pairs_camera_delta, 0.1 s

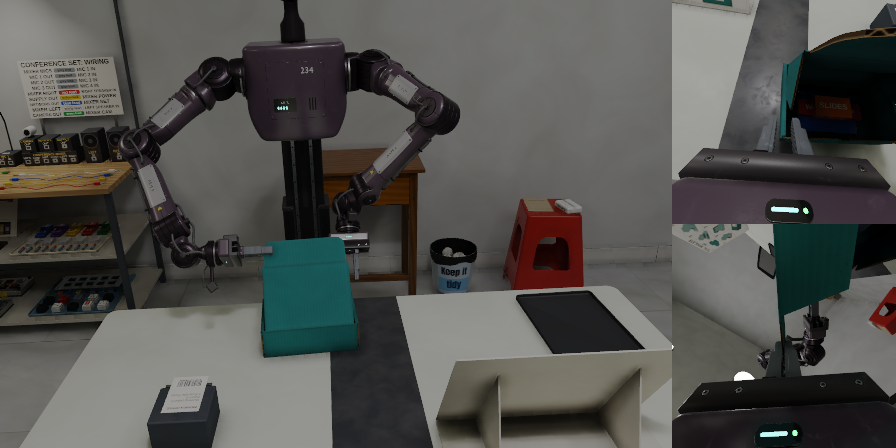R -174 70 1452, 100 -5 6, -4 32 95, 2. L 40 143 1531, 5 94 -34, -100 4 -4, 20. Base. Camera 846, -4 -92 -38

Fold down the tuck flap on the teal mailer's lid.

R: position x=+0 y=+0 z=+0 rotation rx=+0.0 ry=-0.6 rz=+0.4 grip=-2 | L: position x=+22 y=-7 z=+0 rotation rx=+1.3 ry=+5.5 rz=+2.3 | base forward=+0 left=+0 turn_left=+0.0
